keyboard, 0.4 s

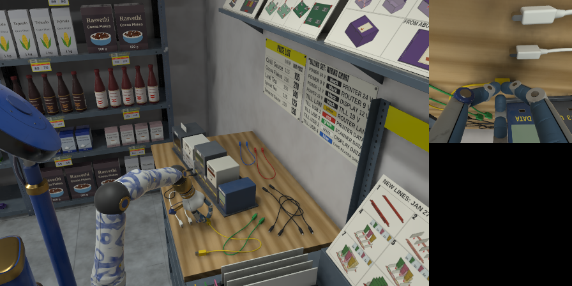R -56 903 1078, 37 92 14, 12 -20 97, 7, tips 0 -8 147, 7 5 146, -15 9 146. Base. Camera 1790, -1 46 89, 100 2 0

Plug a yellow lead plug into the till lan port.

> d5 f10 w2 x1
